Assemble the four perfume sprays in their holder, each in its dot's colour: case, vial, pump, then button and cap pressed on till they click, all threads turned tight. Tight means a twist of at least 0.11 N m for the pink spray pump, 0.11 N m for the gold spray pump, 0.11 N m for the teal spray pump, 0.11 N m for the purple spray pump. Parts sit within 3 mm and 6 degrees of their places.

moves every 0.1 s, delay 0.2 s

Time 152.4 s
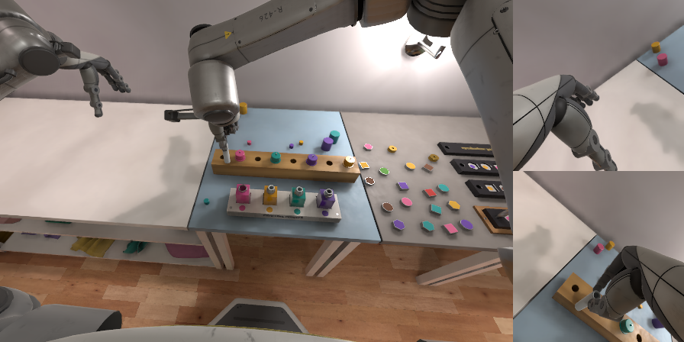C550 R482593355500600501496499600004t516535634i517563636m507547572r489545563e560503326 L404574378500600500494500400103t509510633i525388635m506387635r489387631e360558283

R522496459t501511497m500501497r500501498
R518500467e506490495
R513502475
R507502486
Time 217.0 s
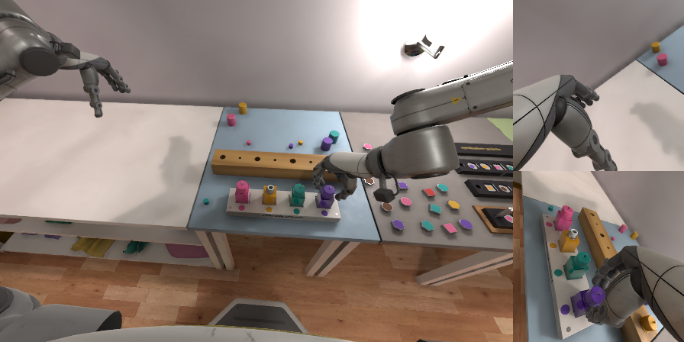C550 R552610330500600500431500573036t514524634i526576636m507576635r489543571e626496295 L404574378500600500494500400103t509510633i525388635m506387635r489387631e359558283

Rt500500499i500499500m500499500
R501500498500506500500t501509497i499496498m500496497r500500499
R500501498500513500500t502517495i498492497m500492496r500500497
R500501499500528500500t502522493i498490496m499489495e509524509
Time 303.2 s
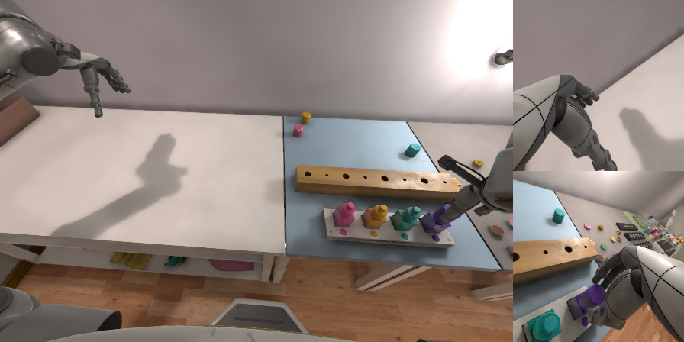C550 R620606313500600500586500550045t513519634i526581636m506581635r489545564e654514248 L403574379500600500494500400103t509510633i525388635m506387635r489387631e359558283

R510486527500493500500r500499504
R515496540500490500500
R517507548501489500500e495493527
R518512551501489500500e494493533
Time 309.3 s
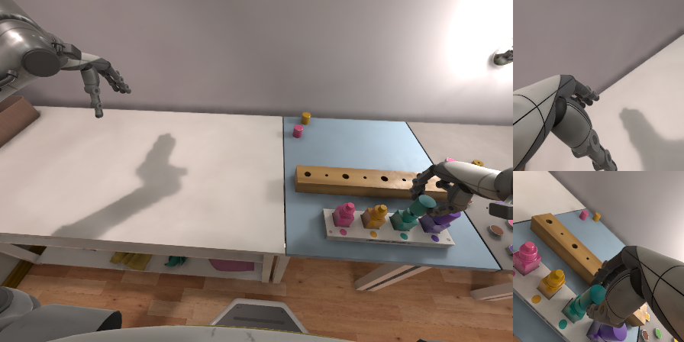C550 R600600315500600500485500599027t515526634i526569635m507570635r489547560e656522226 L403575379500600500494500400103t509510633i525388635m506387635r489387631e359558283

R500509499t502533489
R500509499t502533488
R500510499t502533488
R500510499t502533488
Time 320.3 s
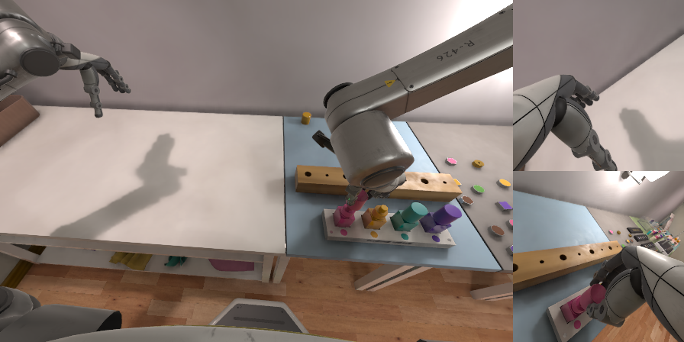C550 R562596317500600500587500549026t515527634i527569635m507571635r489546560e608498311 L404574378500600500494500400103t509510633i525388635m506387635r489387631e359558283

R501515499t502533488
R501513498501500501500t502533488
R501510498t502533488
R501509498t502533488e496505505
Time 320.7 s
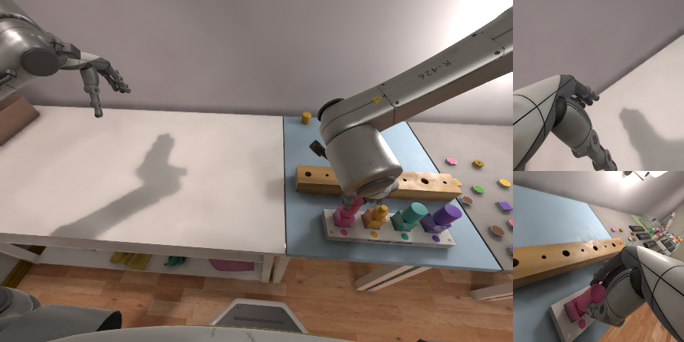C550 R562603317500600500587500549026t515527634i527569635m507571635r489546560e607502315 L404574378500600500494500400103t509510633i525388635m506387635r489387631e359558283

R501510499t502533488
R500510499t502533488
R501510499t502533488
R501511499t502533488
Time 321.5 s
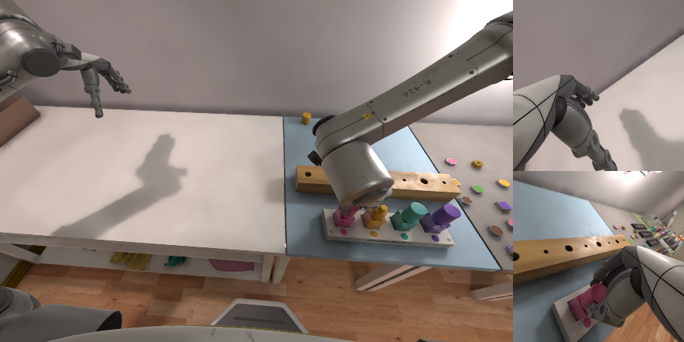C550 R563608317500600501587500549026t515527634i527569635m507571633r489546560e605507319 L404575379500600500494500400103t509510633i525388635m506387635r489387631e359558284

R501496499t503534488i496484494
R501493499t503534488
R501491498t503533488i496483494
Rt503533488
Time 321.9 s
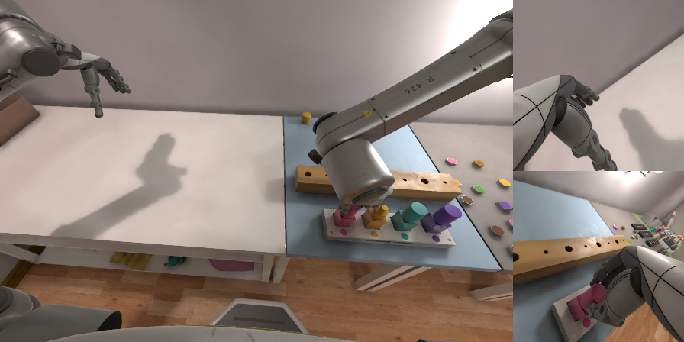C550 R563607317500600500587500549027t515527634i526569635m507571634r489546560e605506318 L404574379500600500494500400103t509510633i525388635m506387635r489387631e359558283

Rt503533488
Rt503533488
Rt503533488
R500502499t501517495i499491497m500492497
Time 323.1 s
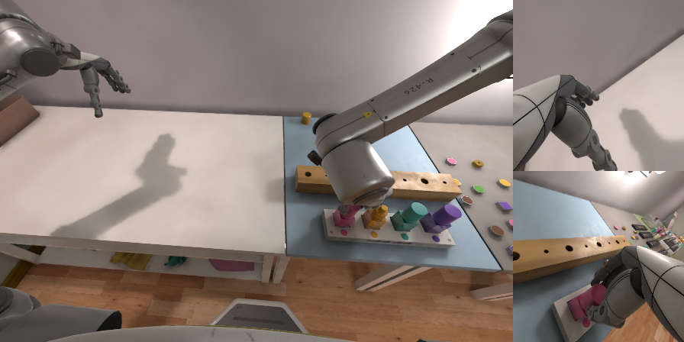C550 R562607317500600500587500550033t514524633i526572636m507574634r489546560e605507318 L404574378500600500494500400103t509510633i525388635m506387635r489387631e359558283

R501485499t499493501i500510500m500510501r500499506
R500482508501500501500m500504500r500499506
R500486523502499502500r500499505e509487487
R500494539503499502500
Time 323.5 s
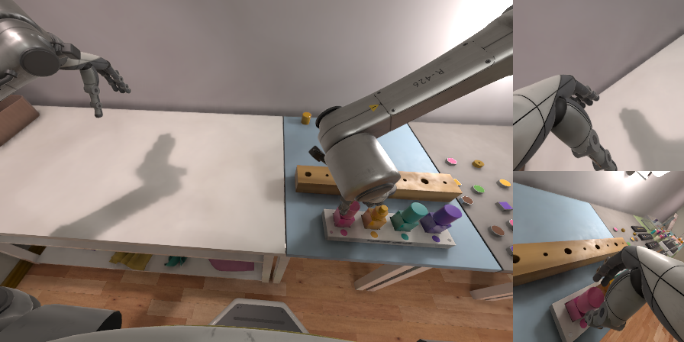C550 R562603317500600500586500551054t513516634i526585636m507587635r489545567e606504316 L404574378500600500494500400103t509510633i525388635m506387635r489387631e359558283

R500502549504499502500
R499507554504499502500
R499508555505499503500
R499508555505499503500
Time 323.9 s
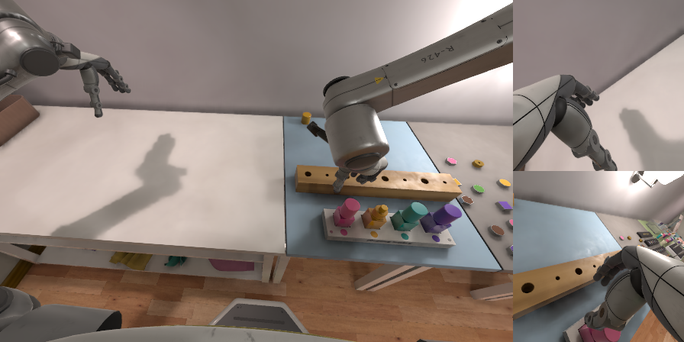C550 R562602334498600504585500552056t513515634i526587636m507587635r489544571e609501313 L404574379500600500494500400103t509510633i525388635m506387635r489387631e359558283

R499508554505499503500e495511509
R499508554505498502500
R499508555505498502500
R499509555505499503500
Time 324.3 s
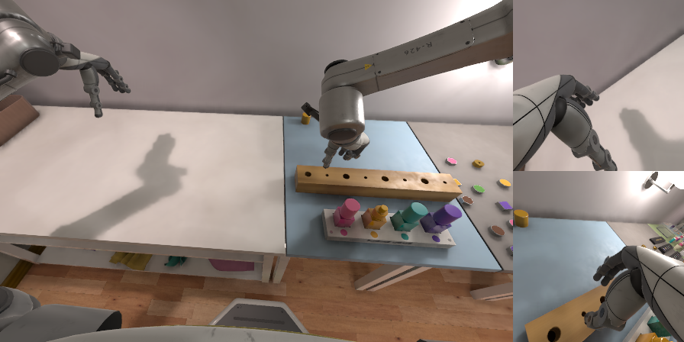C550 R560605357494599508585501553056t513515634i526587636m507587635r489544571e609506315 L404574378500600500494500400103t509510633i525388635m506387635r489387631e359558283

R499508555506499503500
R499508554506499503500
R499508554505499503500
R499509555505499503500
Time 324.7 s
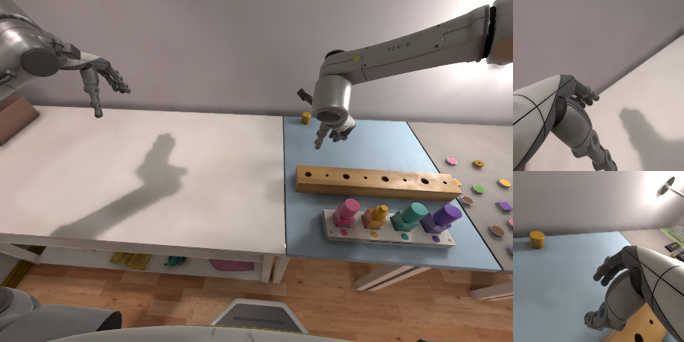C550 R559609380491599514584500555056t513515634i526587636m507587635r489544571e606512320 L404574378500600500494500400103t509510633i525388635m506387635r489387631e359558283

R499509555506499503500
R498509555506498503500
R498509554505498503500
R499509552505499503500
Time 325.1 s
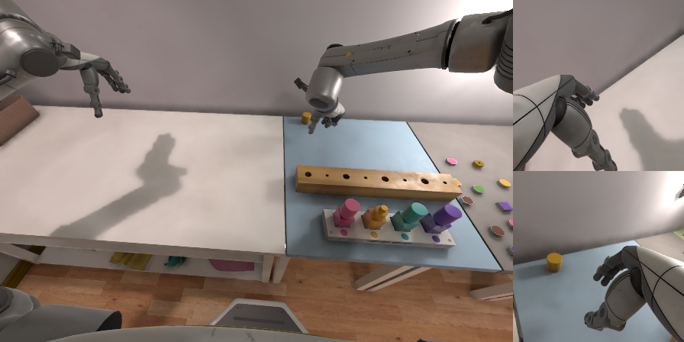C550 R558612403487597519583501556056t513515634i526587636m507587635r489544571e600521325 L404574378500600500494500400103t509510633i525388635m506387635r489387631e359558282

R499510549505499503500
R499509542505499502500
R499507531504499502500
R499504519
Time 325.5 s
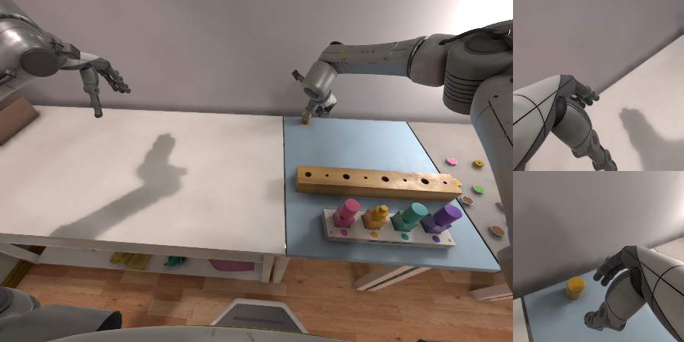C550 R557616424483596523582501557056t513515634i526587636m507587635r489544571e592532330 L404574378500600500494500400103t509510633i525388635m506387635r489387631e359558282

R499502507503500501500
hold
R501500498501500500500
R501499499
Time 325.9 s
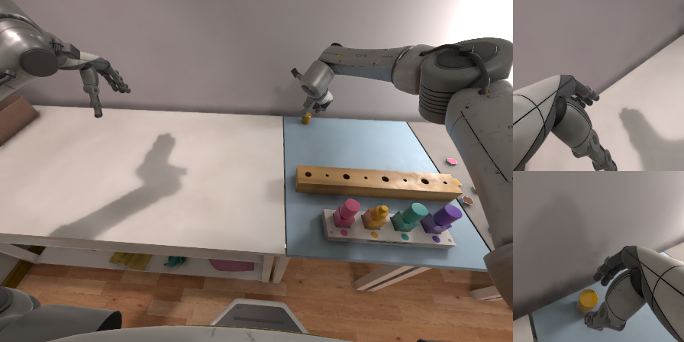C550 R557618431481595526582500558056t513515634i526587636m507587635r489544571e586538332 L404574378500600500494500400103t509510633i525388635m506387635r489387631e359558282

hold
hold
R499505500t501504500i500496500m500497500
R498510501t501506500i500495500m500495500
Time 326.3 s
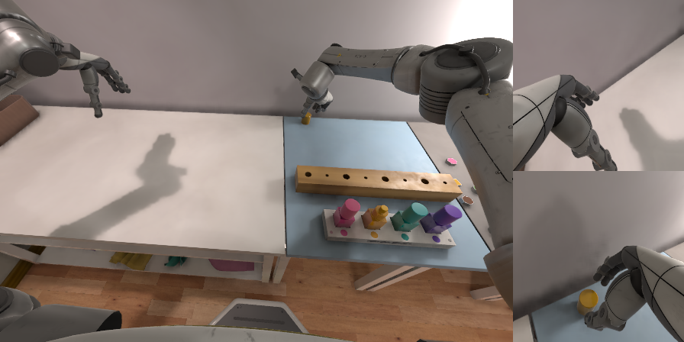C550 R557618432481595526582500558056t513515634i526587636m507587635r489544571e586538332 L404574378500600500494500400103t509510633i525388635m506387635r489387631e359558282

R497513502i500495500
R498512502t501504500i500495500m500495500
R499510502t501504500i500494500m500495500
R499507501t501504500i500494500m500495500
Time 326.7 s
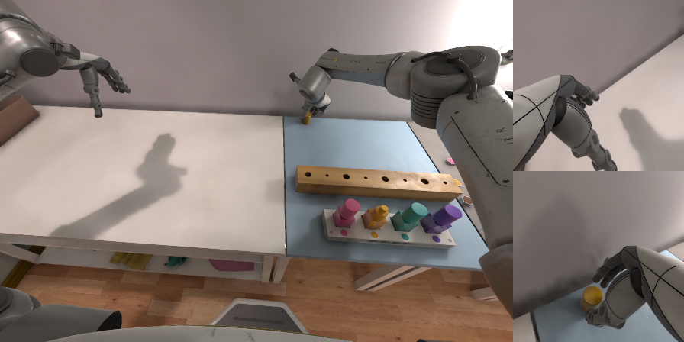C550 R556622433481595526582500558046t514520634i526582636m507582635r489544571e584541333 L404574378500600500494500400103t509510633i525388635m506387635r489387631e359558282

R500503500t501504500i500494500m500495500
Rt501504500i500494500m500495500
Rt501504500i500494500m500495500
Rt501504500i500494500m500495500
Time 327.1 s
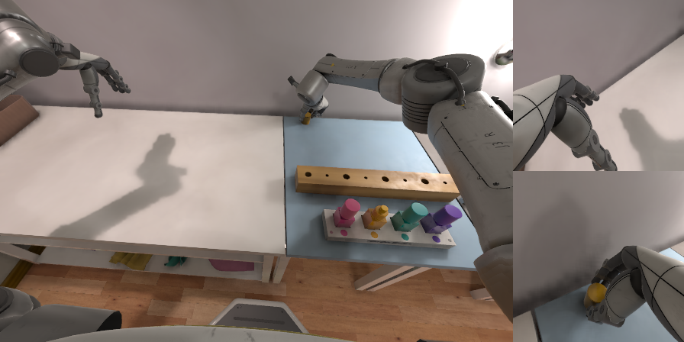C550 R555625434481595526582500558034t514525634i526574636m507576635r489544571e582544333 L404574378500600500494500400103t509510633i525388635m506387635r489387631e359558282

Rt500506499i499496499m500498499
Rt502520495i498491497m500493497r500500498
R501499498t503533489i498486495m500487495r500500497
R501498498t504535487i498483494m499485494r500500497
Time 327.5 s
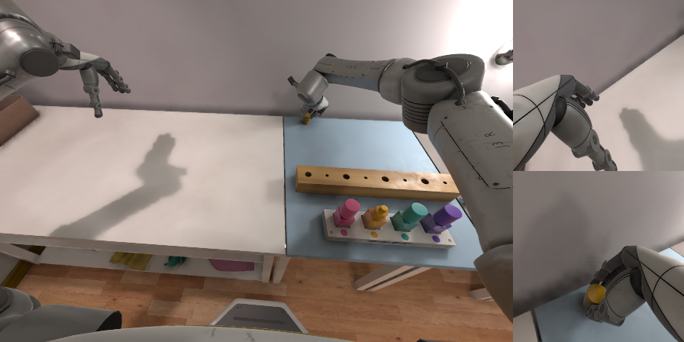C550 R555625434481595526582500558030t514525634i526571636m507573635r489544571e582544334 L404574378500600500494500400103t509510633i525388635m506387635r489387631e359558282

Rt504535487i497481494m499483494r500500497
Rt503534487m499483493r500500497
Rt503534487r500500497
Rt503534487i497481493r500501497
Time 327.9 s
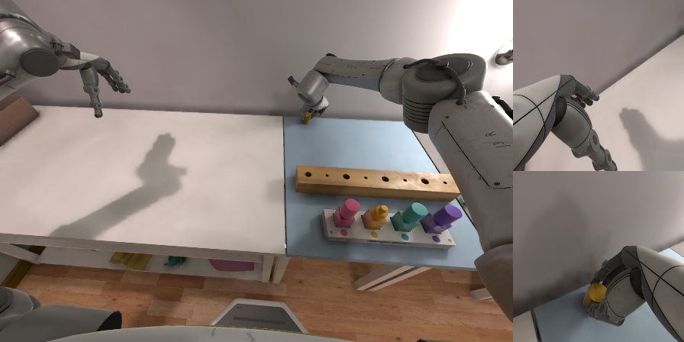C550 R555625433481595526582500558027t515528634i526571636m506572635r489544567e582544333 L404574378500600500494500400103t509510633i525388635m506387635r489387631e359558282

R502496496t503534487r500501497
R503489491500498500500t503534487r500501497
R505484480500494500500t503534487r500501497
R508482467500491500500t503534487e534470488
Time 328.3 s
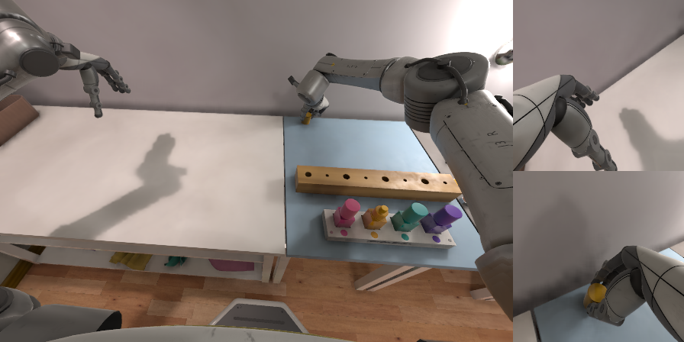C550 R555624433481595526581500558027t515528634i525571636m506572635r489545563e583544333 L404574378500600500494500400103t509510633i525388635m506387635r489387631e359558282

R511483455500488500500t503534487r500501499
R513484447500486500500t503534487
R513485444499485501500t503534487
R513485443499485501500t503534487
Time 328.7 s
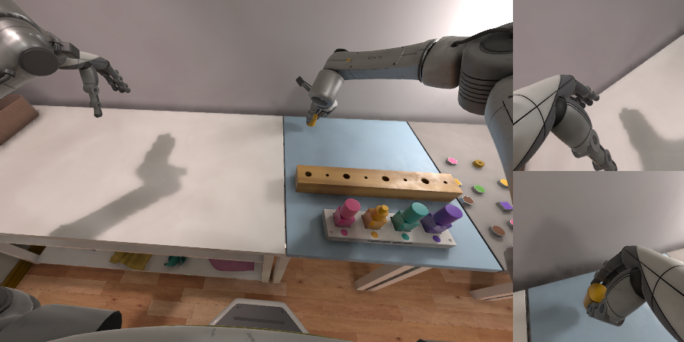C550 R558617419478594525573499569027t515528634i525571636m506572635r489546560e596531329 L404574378500600500494500400103t509510633i525388635m506387635r489387631e359558282

R513485443499485500500t503534487
R513485443499485500500t502534487
R513485443498485500500t502534487
R513485443499484500500t502534487e535483461
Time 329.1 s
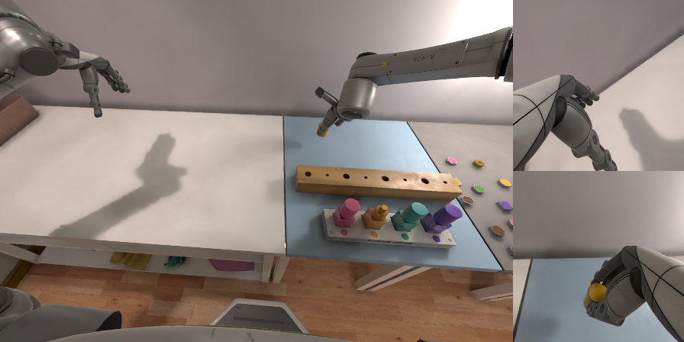C550 R563611396474594520557499582027t515528634i525571636m506572635r489546560e616520316 L404574378500600500494500400103t509510633i525388635m506387635r489387631e359558283

R513486443499484500500t502534487
R513485443499485500500t502534487
R513485444499485501500t502534487
R513485443499485501500t502534487
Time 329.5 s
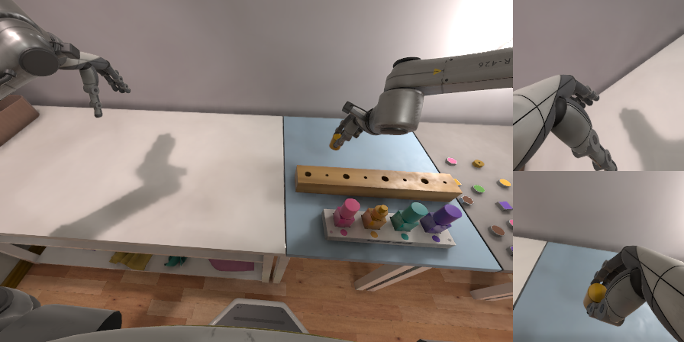C550 R569605373470595514538499592027t515528634i525571636m506572635r489546560e631513300 L404574378500600500494500400103t509510633i525388635m506387635r489387631e359558283

R513486443499485500500t502534487e527492445
R513486443499484500500t502534487e523493442
R512486443499484500500t502534487e523501437
R512487443499485500500t502534487e522509433
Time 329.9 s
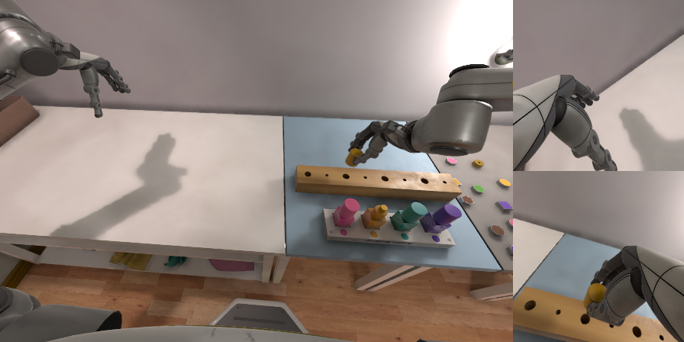C550 R574599350468595507519499598027t515528634i525571636m506572635r489546560e644510279 L403574378500600500494500400103t509510633i525388635m506387635r489387631e359558283

R512490445499485500500t501534487
R512494448499486501500t501534487
R510498456499488501500t501534487
R507501465499490501500t501534487
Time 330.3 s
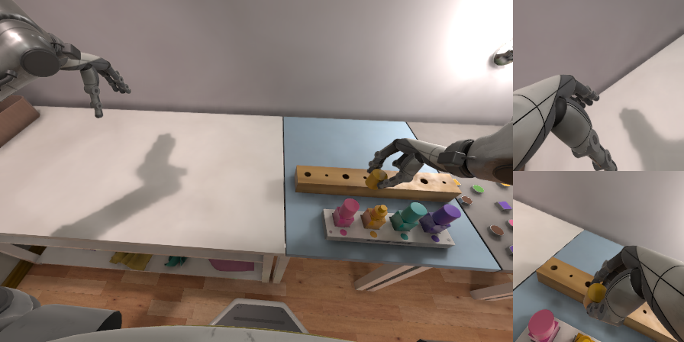C550 R579595328468595500498499600027t515528634i525571636m506572635r489546561e654513252 L403574379500600500494500400103t509510633i525388635m506387635r489387631e359558283

R504503478499493500500t501534487
R502502490t501534487
Rt501534487
Rt501534487
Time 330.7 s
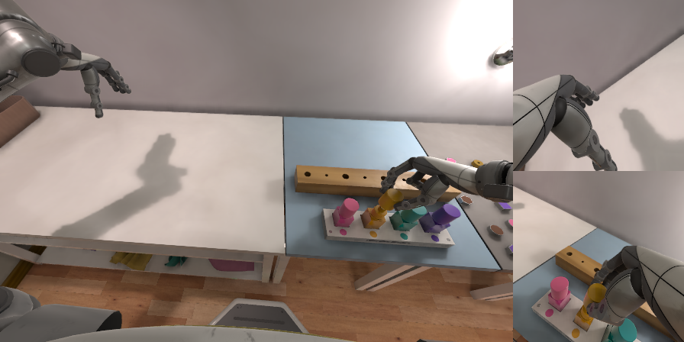C550 R582596316468595496486500599027t515528634i525571636m506572635r489546561e656520233 L403574379500600500494500400103t509510633i525388635m506387635r489387631e359558284

Rt501534487
R500502499t501534487
R500507499t500534487
R500512500t500534487
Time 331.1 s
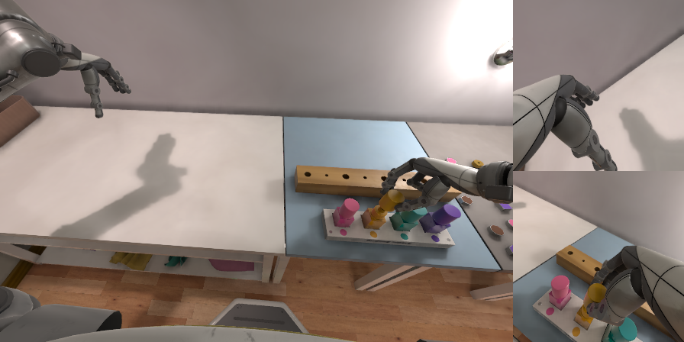C550 R582596316468595495486500599027t515528634i525571636m506572635r489546561e656520232 L404575379500600500494500400103t509510633i525388635m506387635r489387631e359558283

R500515500t500534487
R500515499t500534487
R500513498t500534487
R500511498t500534487
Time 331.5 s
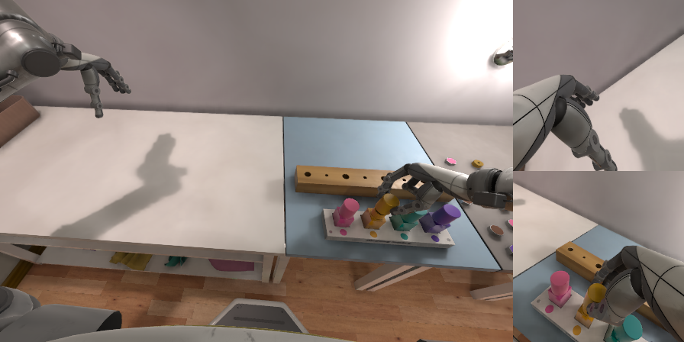C550 R582601316468595495486500599027t515528634i525571636m506572635r489546561e656519235 L403575379500600500494500400103t509510633i525388635m506387635r489387631e359558283

R500510499t500534487
R500508499t500534487
R500504499500500499500t500534487
Rt500534487
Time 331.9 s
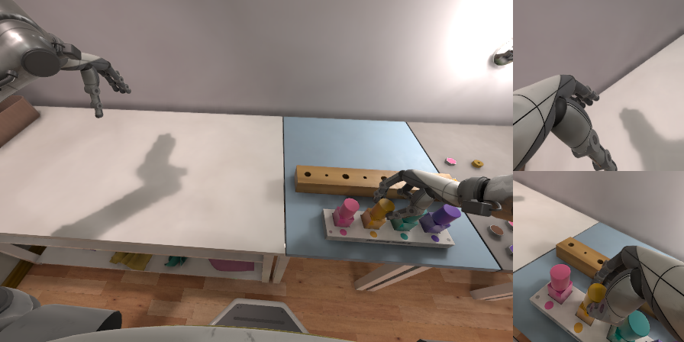C550 R582606316468595495486500599027t515528634i525571636m506572635r489546561e656519239 L404575379500600500494500400103t509510633i525388635m506387635r489387631e359558283

Rt500534487
Rt499534487
Rt499534487
Rt499518495i499490497m500492497
Rt500501500i500499500m500499500
Rt500499500i500501500m500501500
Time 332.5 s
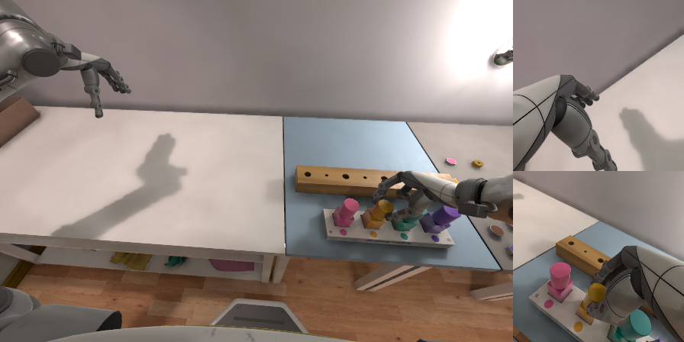C550 R582607316469595495486500599027t515528634i525571636m506572635r489546561e656518240 L403575379500600500494500400103t509510633i525388635m506387635r489387631e359558283

R500499499500499500500
Rt500500499i500501500m500501500
Ri500501500m500501500
R500499499500499500500t499496500i499505500m500505500
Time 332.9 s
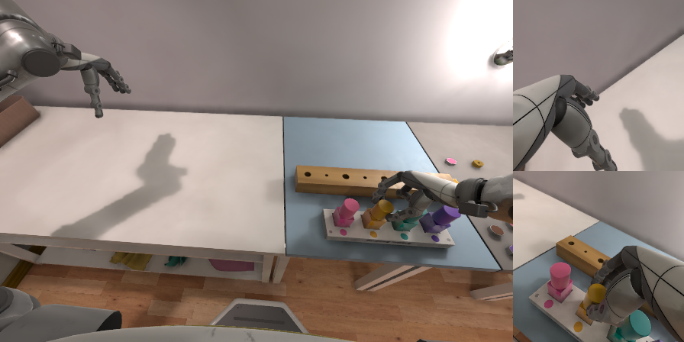C550 R582607316469595495485500599031t514525634i526572636m506574635r489546561e656518240 L404575379500600500494500400103t509510633i525388635m506387635r489387631e359558283

R500497499t499493500i499510499m500509500r500498505
R500492499t499492500i500511499m501511500r500499506
R500485499t499492500i500510500m501509500r500499506
R499482502501500496500t499495500r500499506
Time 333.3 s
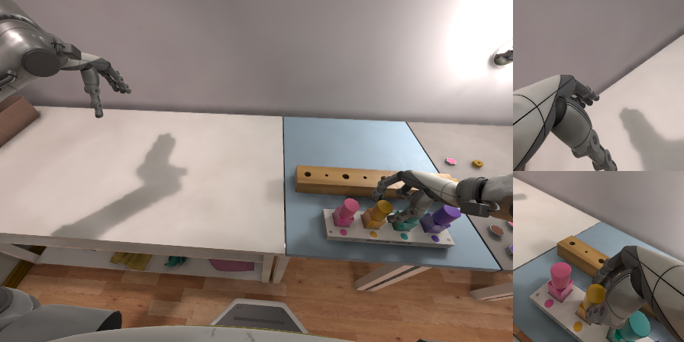C550 R582606316469595495484500599043t514521634i525580635m506581635r489545563e656518239 L404575379500600500494500400103t509510633i525388635m506387635r489387631e359558283

R496483507502499490500i500502500m500501500
R494488513502499485500r500499503
R494495518503500483500
R494500517503501484500r500500501
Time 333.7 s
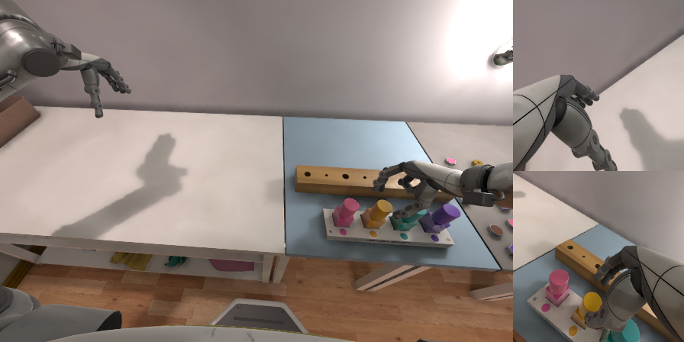C550 R581600318477597496483500599056t513515634i525587635m507587635r489544570e656518239 L403574379500600500494500400103t509510633i525388635m506387635r489387631e359558284

R495503513502500487500t500501500
R497506507502500491500
R499510503
R500512500
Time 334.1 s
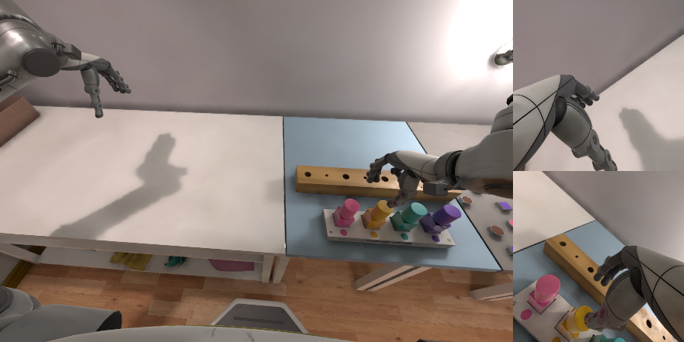C550 R580600324497600499484500599056t513515634i525586635m507587635r489544571e653512256 L404575379500600500494500400103t509510633i525388635m506387635r489387631e359558283

R501512499
R501513498500500500500
R502515498t500501501
R502515498
